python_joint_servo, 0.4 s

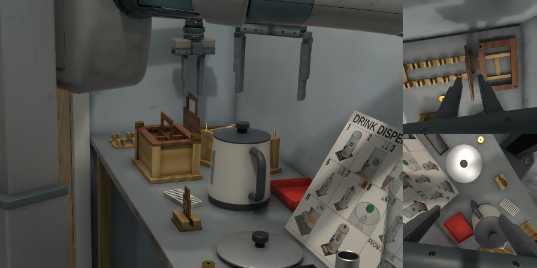R joints 83 43 -75 140 -87 100 -104, 406 -176 309, 0 0 -100, -35 94 0, 128. L joints 74 40 -78 58 79 -85 -98, 744 418 160, 0 0 -100, 91 -42 0, 34. Torso joints 777. Base. Camera -662 -1063 597, 67 69 -27, 72 -69 3
right.servo_j([1.442, 0.753, -1.317, 2.435, -1.510, 1.749, -1.820])
right.gripper.move(0.128)
left.servo_j([1.298, 0.690, -1.356, 1.007, 1.373, -1.486, -1.702])
left.gripper.move(0.034)
torso.move(0.777)
base.move(0.000, 0.000, 0.000)

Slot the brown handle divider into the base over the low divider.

left.servo_j([1.275, 0.679, -1.362, 0.985, 1.368, -1.454, -1.712])
